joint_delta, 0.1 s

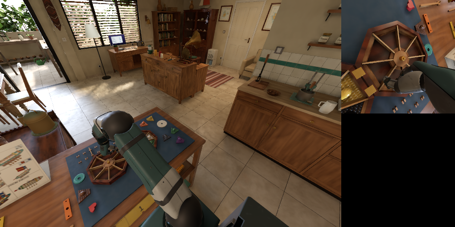R joints -6 48 86 34 -99, 660 23 921, 32 -56 -76, -8 78 -62, 0, tips 52 45 117, 21 45 119, 5 40 64. Torso joints 685. Base. Camera 2 112 1650, 57 -55 -61, -70 -72 0

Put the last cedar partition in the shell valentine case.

R474534404566363500t499501501i500501500m500500500 B500500500
